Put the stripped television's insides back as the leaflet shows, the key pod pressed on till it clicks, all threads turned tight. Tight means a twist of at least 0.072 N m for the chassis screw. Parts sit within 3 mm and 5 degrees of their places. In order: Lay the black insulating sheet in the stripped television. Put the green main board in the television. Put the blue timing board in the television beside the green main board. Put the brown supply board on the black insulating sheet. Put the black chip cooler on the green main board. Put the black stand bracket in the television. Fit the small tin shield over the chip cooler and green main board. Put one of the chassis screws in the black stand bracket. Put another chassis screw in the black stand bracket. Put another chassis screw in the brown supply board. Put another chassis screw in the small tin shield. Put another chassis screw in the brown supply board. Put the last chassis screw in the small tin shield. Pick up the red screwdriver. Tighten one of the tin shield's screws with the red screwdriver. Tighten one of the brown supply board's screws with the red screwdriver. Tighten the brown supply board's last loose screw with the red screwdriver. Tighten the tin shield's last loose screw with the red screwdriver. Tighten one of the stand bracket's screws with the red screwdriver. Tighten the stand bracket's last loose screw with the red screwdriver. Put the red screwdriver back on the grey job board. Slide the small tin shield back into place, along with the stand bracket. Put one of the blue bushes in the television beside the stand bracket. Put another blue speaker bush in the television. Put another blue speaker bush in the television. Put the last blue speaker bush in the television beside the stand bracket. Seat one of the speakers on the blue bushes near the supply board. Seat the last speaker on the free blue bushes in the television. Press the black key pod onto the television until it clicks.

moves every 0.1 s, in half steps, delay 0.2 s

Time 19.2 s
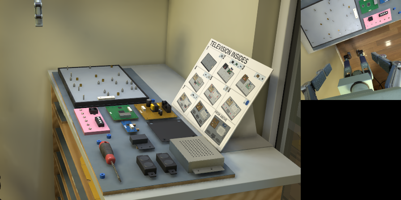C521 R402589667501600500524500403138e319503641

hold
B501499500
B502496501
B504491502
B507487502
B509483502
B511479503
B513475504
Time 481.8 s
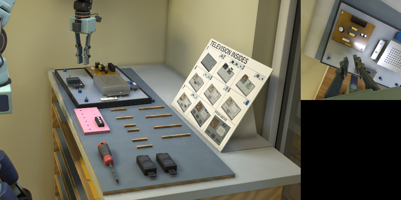C521 R439638721500600501584500446022e400521657

R588500438500524500500
R586500440498524498500e528508492
R586500440498522498500e528510494
R588500440500524500500
R586502438500524500500
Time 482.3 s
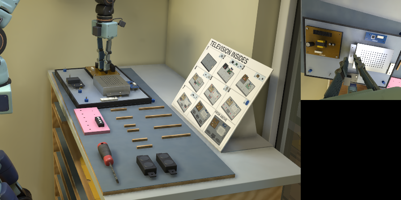C521 R463638703500600500570500429022e409522652

R588500438500524498500
R586500440500522498500
R586500438500522500500
R588502438500524500500
R586506440500524498500
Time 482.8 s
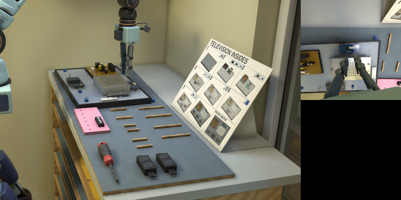C521 R487638687500600500553500415022e420528648

R582512442498522498500
R573530449498520500500
R557546460500516500500
R532548478500510498500
R513536491500504496503
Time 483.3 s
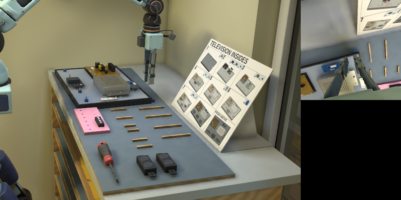C521 R510644670499600500533500406022e434539646

R502520500
R500510500
hold
hold
hold
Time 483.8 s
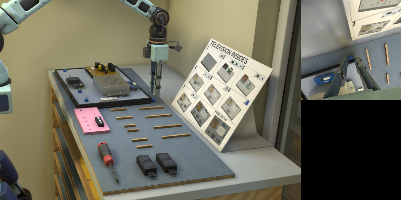C521 R512649669501600500531499405025e436542646

hold
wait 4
R498518500502500502500
R498534502
R500538502
R500528500
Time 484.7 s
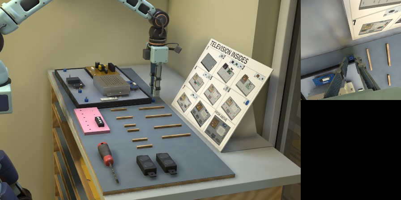C521 R512653669500600500531500405025e437543646

R500516498
hold
hold
R500498500500500500484
hold
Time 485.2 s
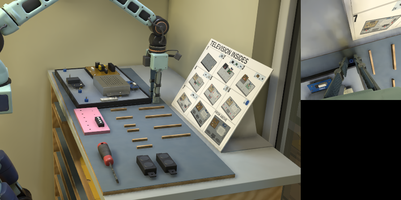C521 R512657669500600500531500405025e438545646

R500500500
hold
hold
hold
R500500500500500500495
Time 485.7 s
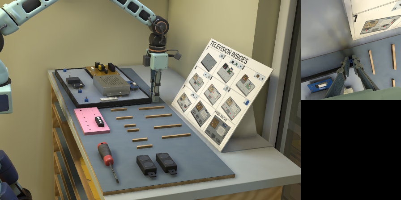C521 R512657669500600500531500405012e438545646

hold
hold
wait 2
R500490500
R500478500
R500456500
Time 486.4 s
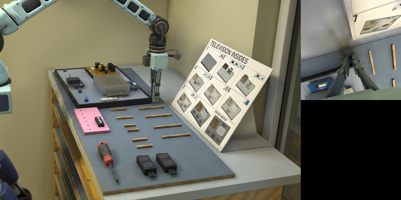C521 R512656669500600500531500405012e438545646

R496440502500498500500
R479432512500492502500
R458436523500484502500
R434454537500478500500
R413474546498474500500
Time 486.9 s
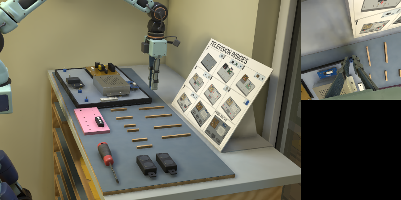C521 R507641672500600501537501407013e431536645

R403490551498472502500
R403498551500472502500
R403500551500472502500
R403500551500470500500
R404500553500470500500e451476512
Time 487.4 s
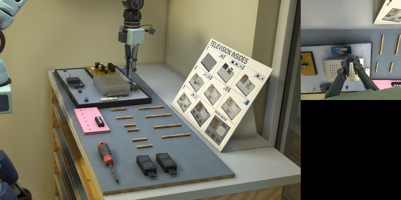C521 R482638685500600501560500420012e416524646

R405500551500472502500e453482511
R403500551500472502500e459484509
R403500551500472502500
R403498551500472500500
R404500553500470500500
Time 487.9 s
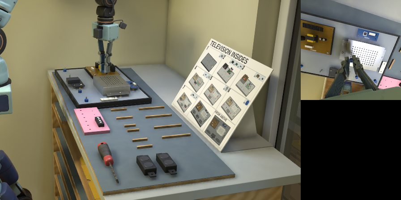C521 R455638699500600501579500439012e403518649

R405502551500472502500
R403504551500472502500
R413514548500474502500
R425526541500478500500
R452534525500488500500
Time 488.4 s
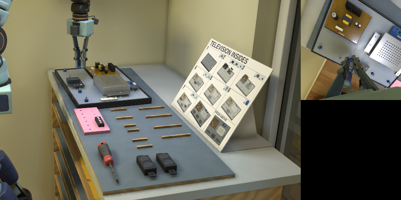C521 R429639713500600500593500463012e395516652

R475532512500494502500
R492522505
hold
R500502500
hold
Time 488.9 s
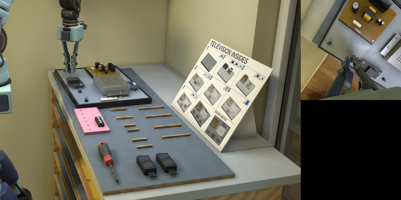C521 R422646717499600500595501469012e395519656

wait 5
R500500500500500498500
hold
R498504500502502498500
R500510500
R500512498
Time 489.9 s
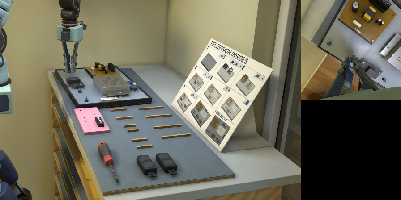C521 R422646717500600500595500469012e394519656

R500512498
R500512500
R500512500
R500510500
R500510500
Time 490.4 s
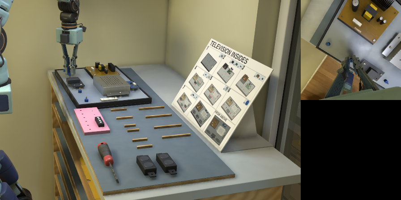C521 R422649717501600501595500468012e395520658

R502512500
R502510500
R500506500
hold
hold
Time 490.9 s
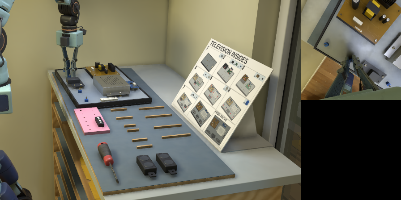C521 R422652717500600501595500468012e395521659

R500502500500500500510
hold
hold
R500500500
hold
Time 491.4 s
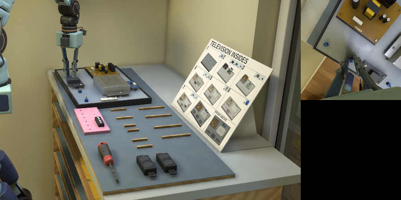C521 R422652717501600501595500468022e395521659

hold
R500492500
R500480500
R502462500
R504450494500498500500
R516448471
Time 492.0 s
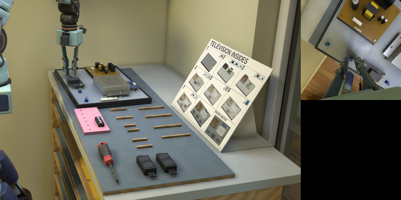C521 R422648717501600501595500468022e394519657

R528456446498496500500
R543470423500494500500
R548486410500492500503
R551496406498490500500
R551500406498490500505
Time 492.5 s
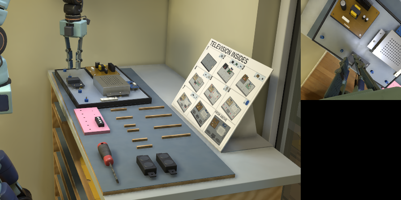C521 R431638701501600501596500472022e393512643

R551500406498490500500
R551500404498490500500
R551500406498490500500
R551500404498490500503
R551500404500490500500
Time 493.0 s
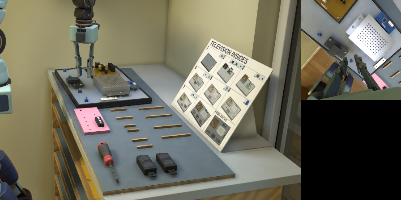C521 R445638675500600501598500482027e395509632

R551500406500490500500
R552500408498490500500
R552500408498490500503
R551500404498490498500
R551500404498490498500
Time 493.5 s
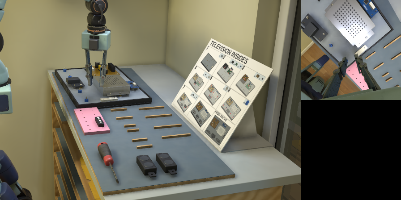C521 R459638649500600501600500492034e399509624

R551500406498488500500
R551500406500490500503e529510484
R551500406500490498500
R551500406498490498500
R551500406498490500500
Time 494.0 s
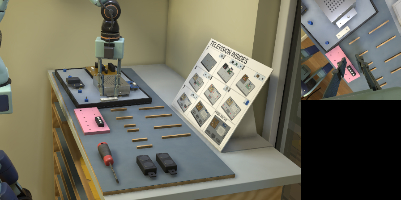C521 R474638622500600501600500502036e407511618

R551502406498490500511
R553502404500490498500
R551500404500490498500
R551500404498490498500
R552500408498490498500
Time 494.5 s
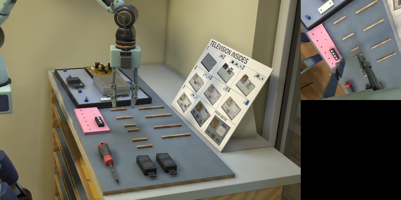C521 R488638596500600501599500512047e418516609

R552500408500490498500
R553500404500490498500
R551502406498490498500
R552502408498490498500
R553500406498490498500
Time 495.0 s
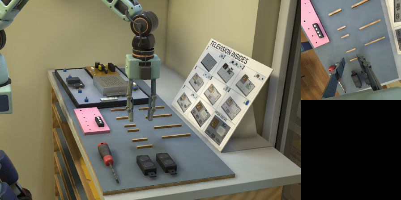C521 R502638570500600500598500522047e429526596

R551502406500490498500
R550512408500490498500
R548524412498492498500
R536538435
R521546462500498498500
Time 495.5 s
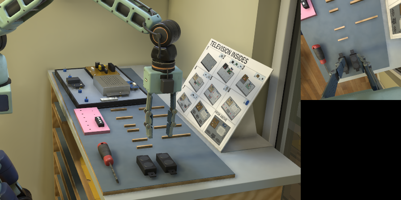C521 R516640544500600500595500531047e441545581

R511534483
R506518494
R502506500
R500506502
hold
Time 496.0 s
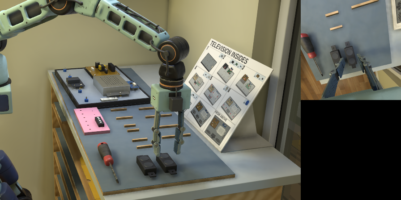C521 R519648539501600500595499532047e444553577

R500500500
hold
hold
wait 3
R500514500
R500530500498500502500e511514507
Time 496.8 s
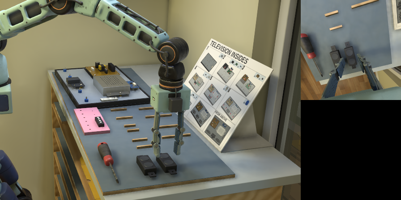C521 R519648539501600500595499532047e444553577

R500534500e511516509
R500526502
R500514500
hold
hold
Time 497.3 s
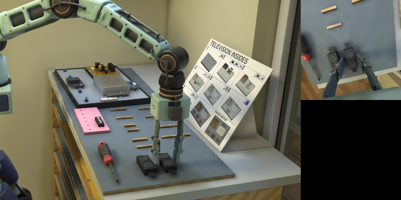C521 R519655539500600499595500532047e446556578

R500500500500500500482
hold
hold
hold
hold
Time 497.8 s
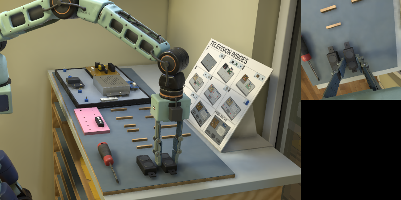C521 R519655539500600499595500532036e446556578

hold
R500502502500500500492
hold
hold
hold
hold
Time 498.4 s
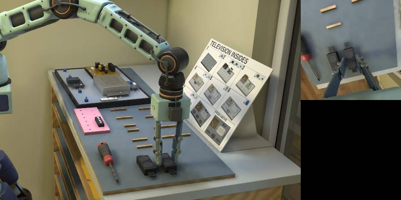C521 R519655539500600499595500532035e446556578

R500494500
R500482500
R500462500
R498444504
R489430521
R477428542
R463444567500498500500
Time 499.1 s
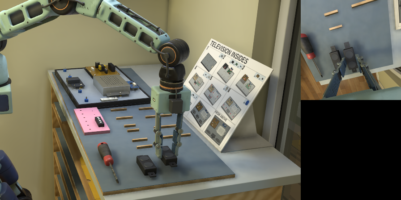C521 R519645540500600499595500532035e443549580

R452468586
R447486596
R447496596
R449500594
R449500596502498502500
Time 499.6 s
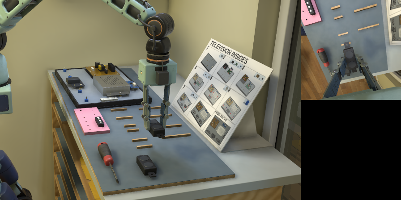C521 R507635561501600499595499533035e431528594

R447498598
R447498596
R447498596
R447500598e461472543
R449500596
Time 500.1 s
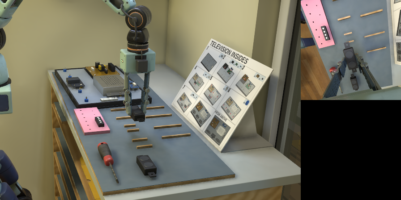C521 R493635587501600499594499533035e419517605

R449500594502498502500
R447498596
R447498598
R447500598
R449500596
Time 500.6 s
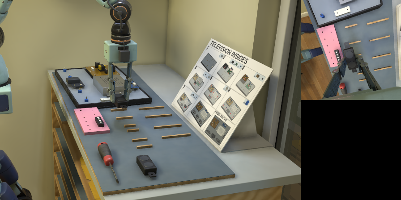C521 R478635614501600500594499534035e407511614

R449500596500498500500
R449500596
R449498596
R449500594
R449500596502498502500
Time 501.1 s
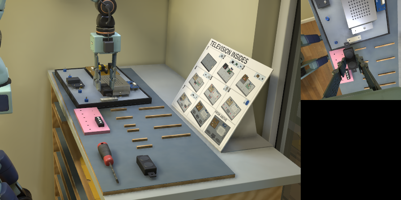C521 R464635641501600499594499535035e399508621

R447500598
R449500596
R449500596
R449500594
R449498594502498500500
